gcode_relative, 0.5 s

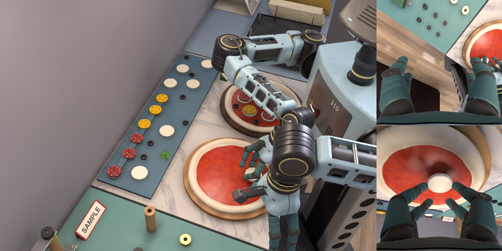R 343 62 65, 43 -4 -90, 8 100 -1, 44, tips 18 -28 131, 19 32 131, -19 21 131, -19 -21 131. L 417 318 266, 0 0 -100, 0 -100 0, 112, tips 19 66 131, 19 -66 131, -19 -66 131, -19 66 131. Base. Camera 676 659 964, -16 -66 -73, -98 22 2

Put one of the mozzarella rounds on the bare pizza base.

T1 G91 G1 X-0.7 Y1.5 Z-12.8 A0.0 B0.0 C0.0 S28.5
T1 M100 (thumb) 0.0 1.4 -0.7
T1 M100 (index) 0.0 -2.4 -0.8
T1 M100 (middle) 0.0 -2.7 -1.1
T1 M100 (ring) 0.0 2.7 -1.1
T2 G91 G1 X0.0 Y-0.3 Z0.1
